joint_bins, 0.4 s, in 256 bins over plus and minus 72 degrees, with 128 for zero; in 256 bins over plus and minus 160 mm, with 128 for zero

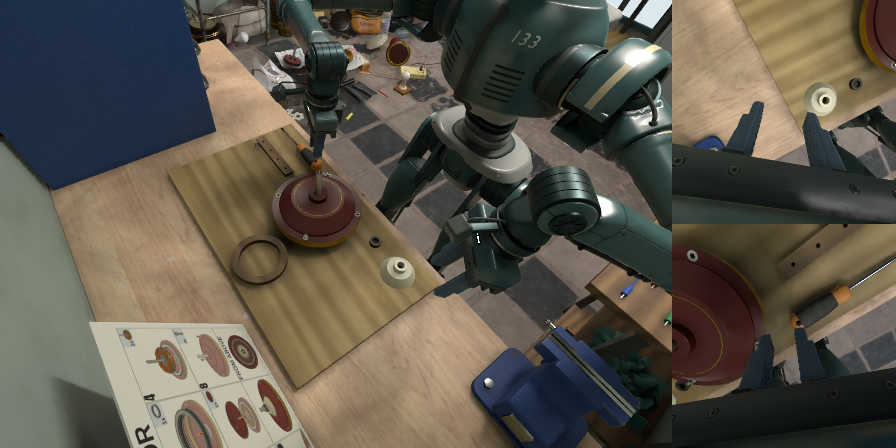R joints 83 40 -85 115 -98 94 94, 409 -140 108, 4 -3 -100, -35 -94 1, 24. L joints 64 66 -49 117 -95 91 7, 444 270 187, 26 -21 -94, -63 -78 0, 44. Torso joints 437. Base. Camera 750 355 667, -38 -43 -82, -82 57 8

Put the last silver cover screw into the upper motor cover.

127 147 130 117 130 124 76 56 128 128 128 128 128 128 128 102 128 128 128 128
